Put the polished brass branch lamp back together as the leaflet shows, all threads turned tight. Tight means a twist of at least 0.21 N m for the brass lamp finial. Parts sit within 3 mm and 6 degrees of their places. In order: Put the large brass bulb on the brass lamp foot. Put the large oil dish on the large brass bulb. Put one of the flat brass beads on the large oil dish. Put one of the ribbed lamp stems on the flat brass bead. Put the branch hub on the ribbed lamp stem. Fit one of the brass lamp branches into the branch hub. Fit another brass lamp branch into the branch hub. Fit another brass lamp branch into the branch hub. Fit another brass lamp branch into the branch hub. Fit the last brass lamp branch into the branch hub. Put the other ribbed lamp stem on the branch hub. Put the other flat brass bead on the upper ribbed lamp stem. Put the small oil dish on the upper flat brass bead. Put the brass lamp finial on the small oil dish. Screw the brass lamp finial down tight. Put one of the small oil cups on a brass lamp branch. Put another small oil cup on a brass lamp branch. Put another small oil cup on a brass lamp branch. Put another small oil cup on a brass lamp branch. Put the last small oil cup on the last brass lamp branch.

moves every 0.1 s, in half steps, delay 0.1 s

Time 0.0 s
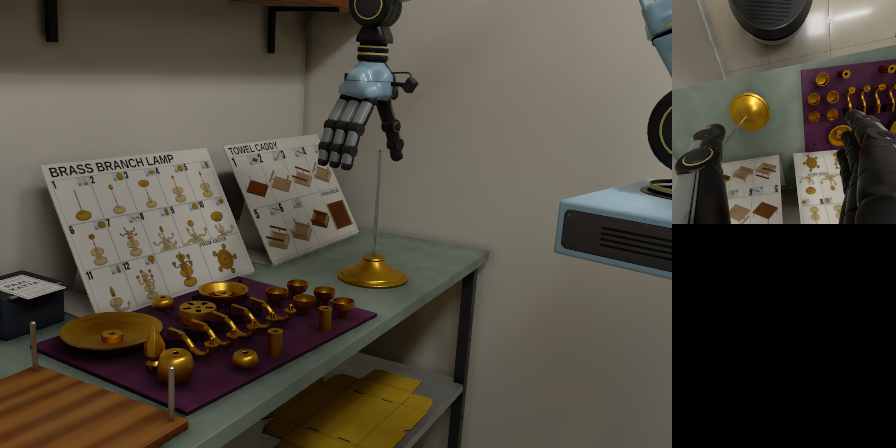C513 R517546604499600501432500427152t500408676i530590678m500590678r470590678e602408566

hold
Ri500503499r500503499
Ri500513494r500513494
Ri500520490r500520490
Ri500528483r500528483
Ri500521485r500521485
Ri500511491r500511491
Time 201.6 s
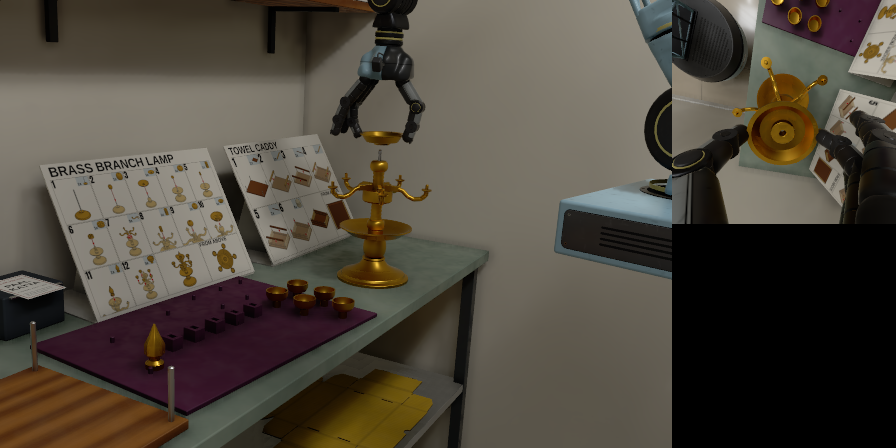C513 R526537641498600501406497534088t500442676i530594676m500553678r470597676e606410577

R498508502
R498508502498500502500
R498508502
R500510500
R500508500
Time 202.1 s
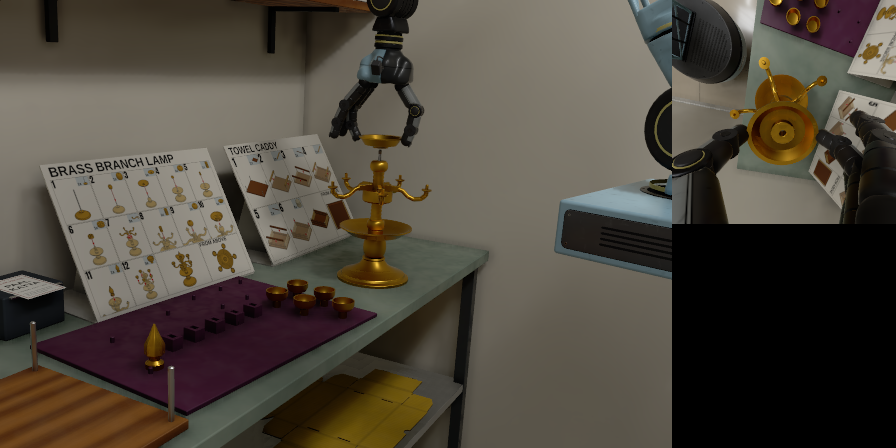C513 R526540641497600500406497534088t500442676i530594676m500553678r470597676e605411579

R500508498
R500508500
R502508500
R502504500
hold
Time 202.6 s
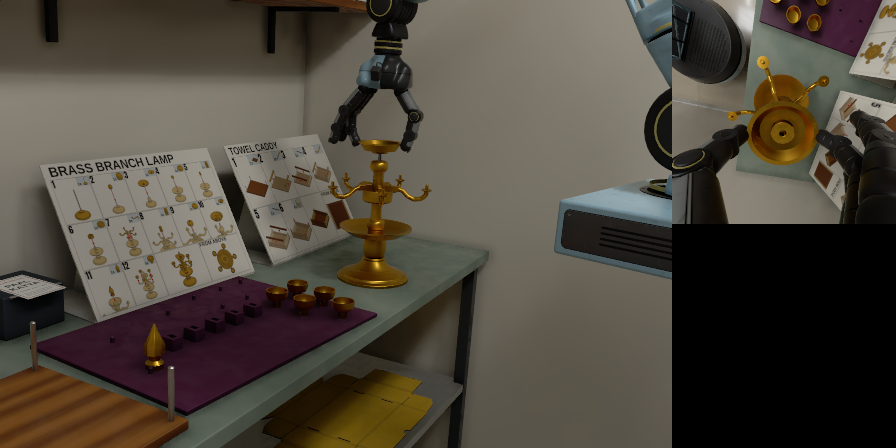C513 R526542641497600500406497534088t500442676i530594676m500553678r470597676e604412580

hold
hold
R500506500
R500514500
R500518500500500502500
R500514500
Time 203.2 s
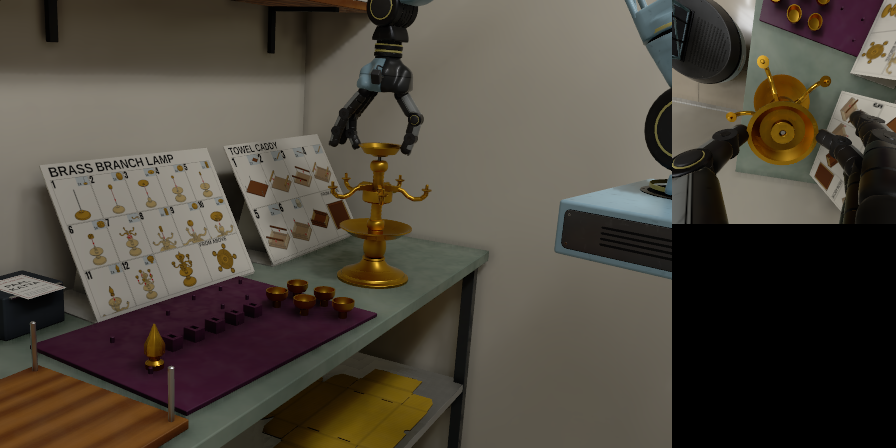C513 R526545641497600500406497534088t500442676i530594676m500553678r470597676e604413581

R500508498
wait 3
Rt500507500m500489499
Rt500499500m500499500
R500500500m500501500
R500498500
Rt500499500
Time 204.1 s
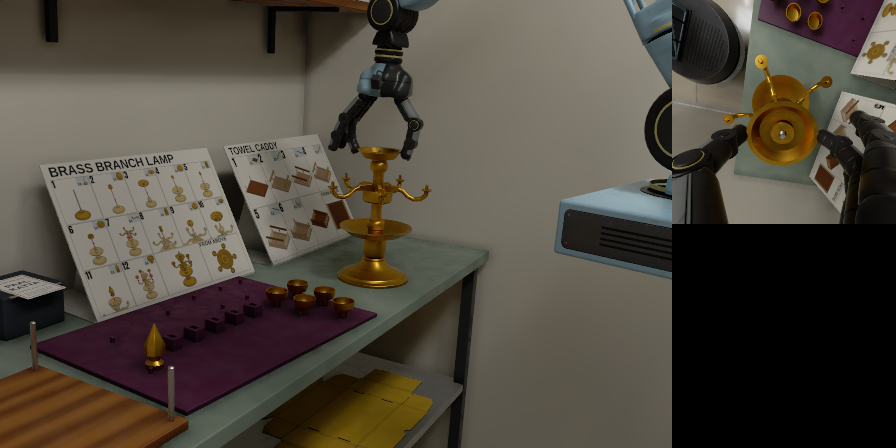C513 R526546641496600500406496534092t500440676i530594676m500555678r470597676e604413581

R500494500t500498500i500502499m500501500r500502499
R500478500t500497501m500502500
R500462500
R500452500t500498500i500505498m500502500r500504498
R500454500t500495500i500516492m500505500r500514491
R502472500t500494500i500520489m500508500r500516490
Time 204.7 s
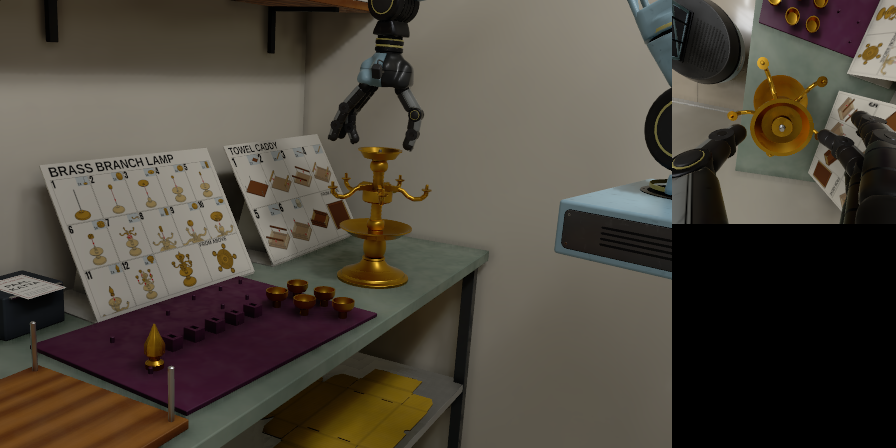C513 R526538641495600500406496534097t500436676i530598674m500557678r470601674e606411578

Rt500494500i500516490r500516489
Ri500513490r500513490
Ri500509492r500509492
R500498500t500501499i500507494r500506495
Rt500502499
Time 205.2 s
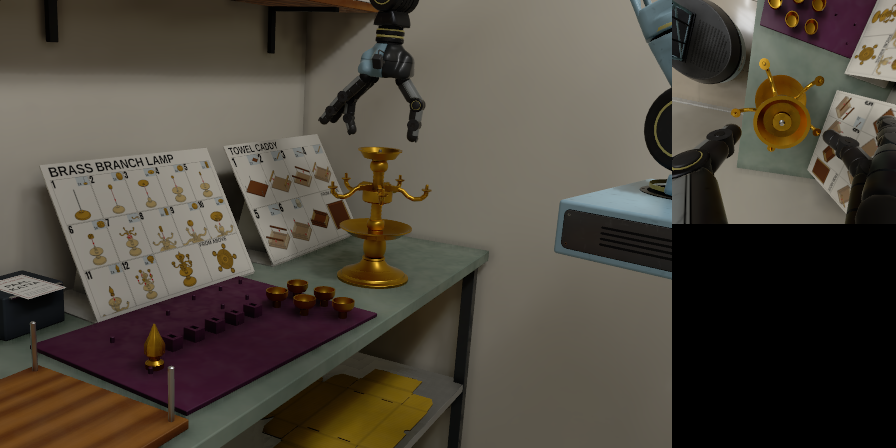C513 R526536641496600500406496534111t500430677i530622659m500564678r470622659e606410577

R498498498t500503499m500498500r500502499
R493488489t500506500m500494500
R485478476t500509500m500491500
R466486449500498498500t500511500m500489500
R451508425t500509500m500489500
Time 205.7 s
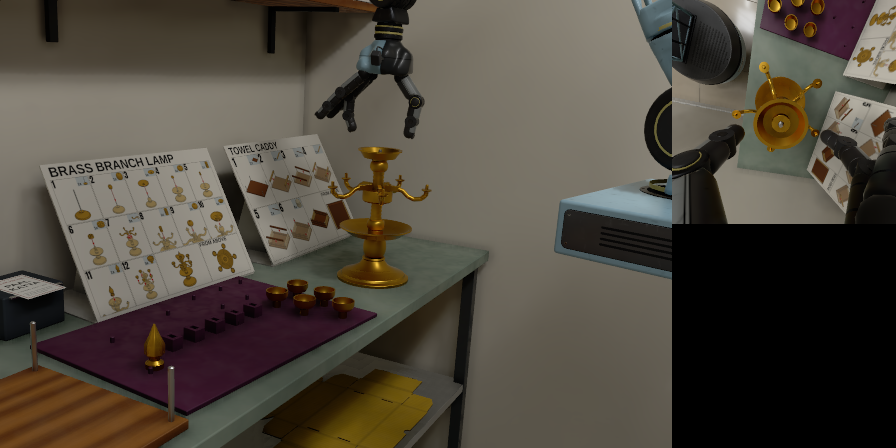C513 R524533638496600500406496534097t500437676i530625657m500558678r470624658e606409574

R440528412500496498500t500507500m500489500
R441534408t500506500m500489500
R441536406500496500500t500507500m500488500
R439538406t500508500m500488500e465512490
R439538406500496500500t500510500m500490500
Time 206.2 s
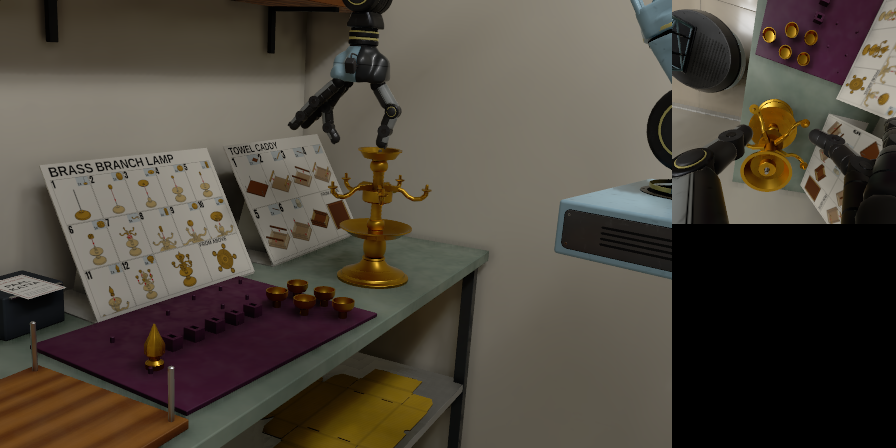C513 R509540616497600500405497531070t500448676i530625657m500541678r470624658e597411570

R441538406t500511500m500495500
R439538406500496500500t500512500m500497500
R439538406t500501500
R441538406500498500500t500503499i500498502m500492498r500499500
R441536408500498500500t500502500i500501500m500499500r500501499
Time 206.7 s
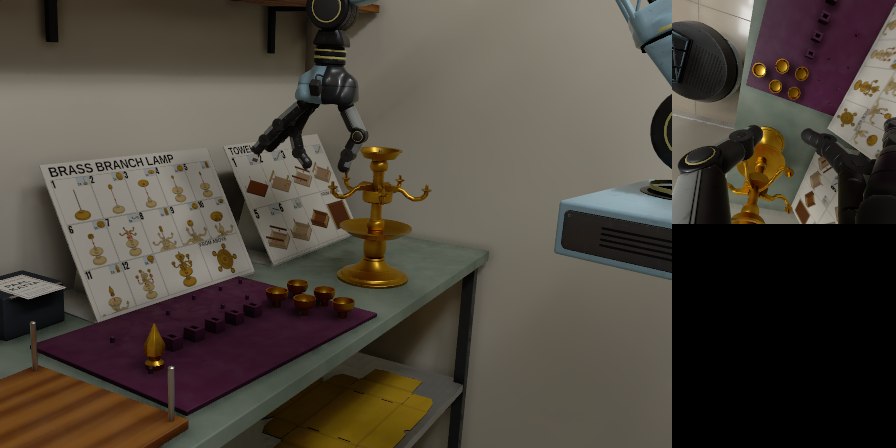C513 R493550592498600500404498529051t500459676i530624657m500533678r470623658e585416566

R439538408500496500500t500505500
R439538408m500503501
R441538406500496500500t500501500i500499500m500501500
R441538406t500504499i500499501m500493498r500501499
R439538406500496500500t500501500i500501499m500501500r500502498
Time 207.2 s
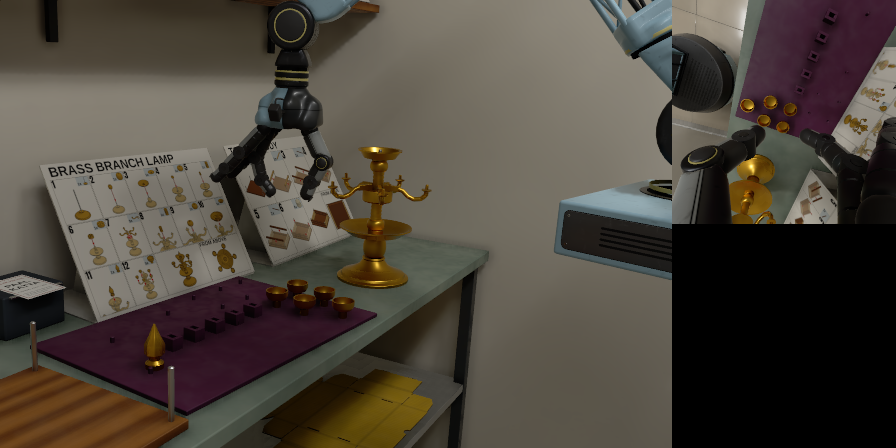C513 R477560568499600500403499526045t500463676i530622659m500532678r470622659e570424559

R439538408t500502500m500499500
R439538406i500503497m500504501r500504496
R441538406500498502500
R441538408500496502500i500503497
R439538408500496500500r500504496
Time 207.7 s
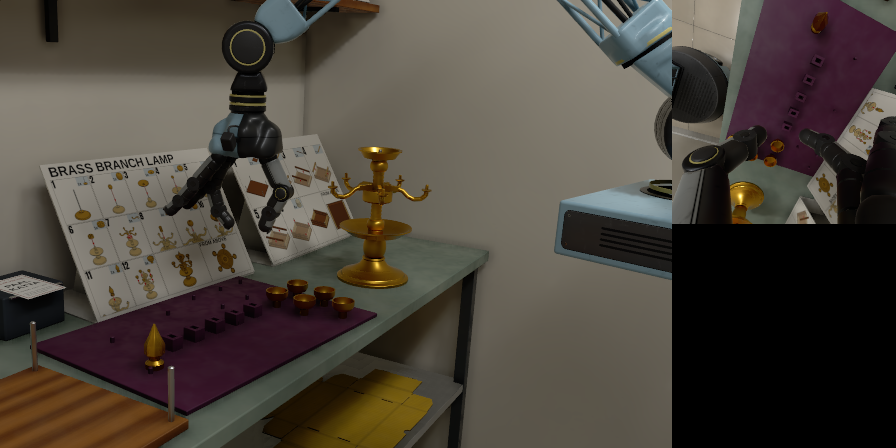C513 R462570544499600500403499524043t500465676i530622659m500532678r470622660e554434550

R439538408500496500500i500504496
R439540406
R441538408500498502500r500505496
R441538408500496502500
R444540413r500503497e453564458
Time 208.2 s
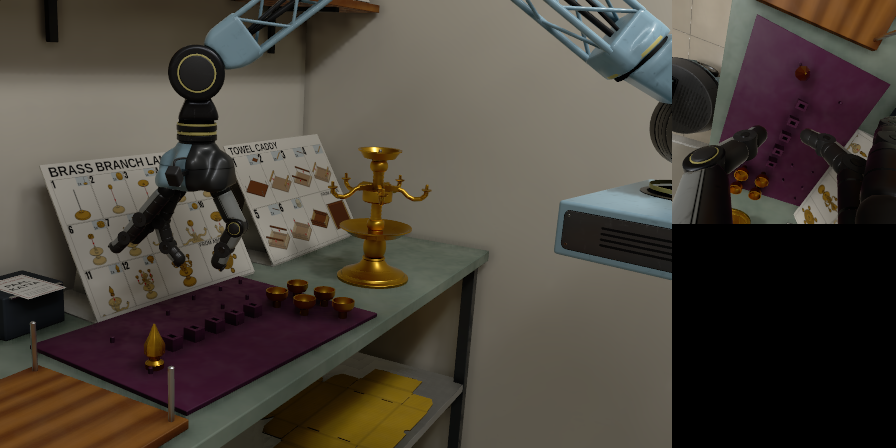C513 R446579521500600500402500522044t500465676i530622659m500532678r470624658e540450537

R449544421
R466546447500498502500r500499501
R481544472
R495528491
hold
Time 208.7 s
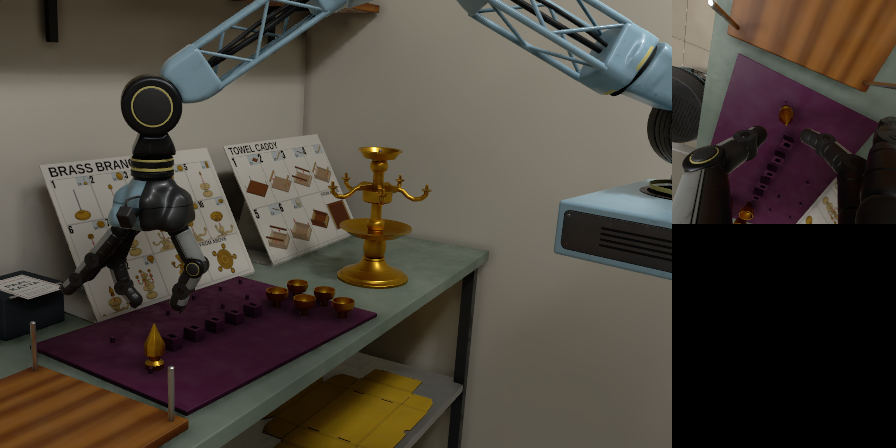C513 R436591506500600500402500520044t500465676i530622659m500532678r470625657e532462531

hold
hold
hold
hold
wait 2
R502498502
